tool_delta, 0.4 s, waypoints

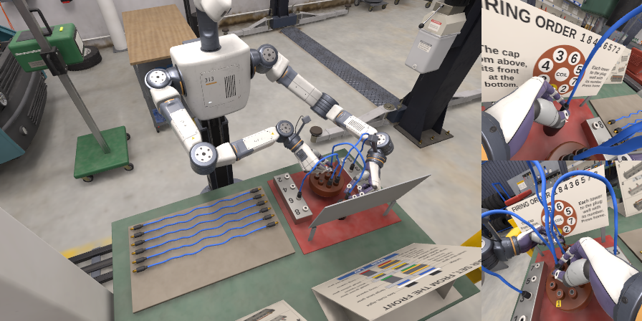R 307 749 656, 84 55 1, 1 0 -100, 3, tips 17 35 124, 16 60 126, 7 45 63, -11 43 56, -22 42 51. L 358 764 539, -80 55 -25, -30 0 95, 3, tips 16 -33 124, 16 -59 126, 7 -45 63, -10 -43 56, -22 -42 51. Base. Camera 902, -3 73 68, 100 4 0

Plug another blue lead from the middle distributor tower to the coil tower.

R498501500496487494498t499513496i502488496m500500501r500500500l501500500 L498500501502501504497t500487496i502513496m500500501r500500500l501501500 B500500500
